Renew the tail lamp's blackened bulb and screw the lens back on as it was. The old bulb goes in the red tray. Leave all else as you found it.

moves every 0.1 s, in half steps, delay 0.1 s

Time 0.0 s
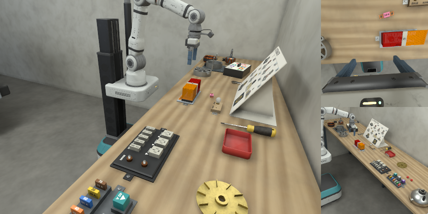C528 R547568521500600501465501406110e472487571

hold
B500500498
B500500493
B500500486
B500500475
R499500498 B500500466
B500500456
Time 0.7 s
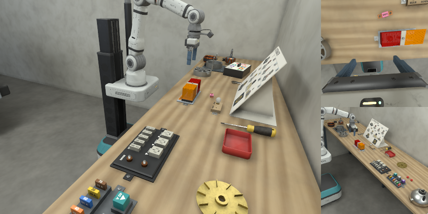C528 R546568519500600501463501407110e472487570

B500499447
B500499438
R497500499 B500499429
B500498422
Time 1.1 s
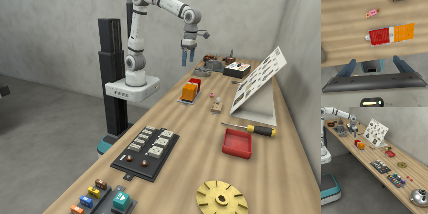C528 R539568510500600501454501411110e471487568

B500498415
B501497407
R501500497 B500497400
B500496395
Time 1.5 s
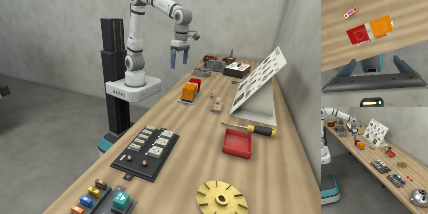C528 R525568495500600501440501420110e468487564

R498498501 B500495389
R498502497500502500500 B501494386
B499494381
B501491382
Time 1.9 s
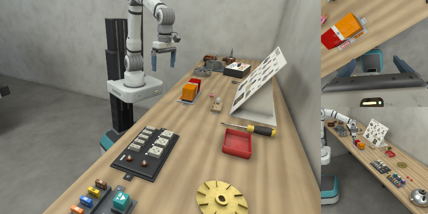C528 R503568480500600501423501436110e463487561

B501491383
B499492380
B503487384
R495504491 B503487388
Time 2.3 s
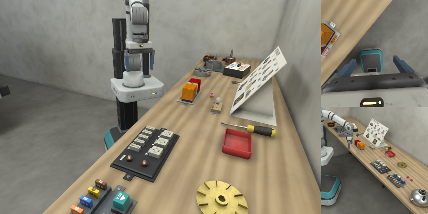C528 R475568470500600500409500459110e457487557

B500490387
B501485394
B501484400
B498486398
